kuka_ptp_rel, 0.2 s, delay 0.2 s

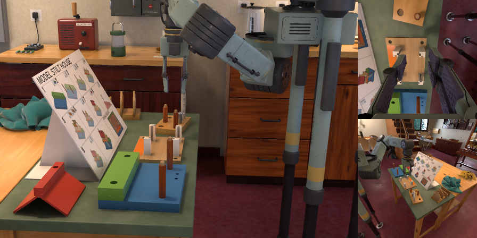R joints -60 111 60 137 54 94 10, 485 -79 176, 0 1 -100, -100 6 0, 39. Torso joints 618. Base. Camera 485 1316 510, -1 -95 -30, -100 1 1

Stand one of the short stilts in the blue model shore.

PTP_REL {A1 4.71, A2 -1.05, A3 2.23, A4 -0.26, A5 2.23, A6 -0.38, A7 -4.69}
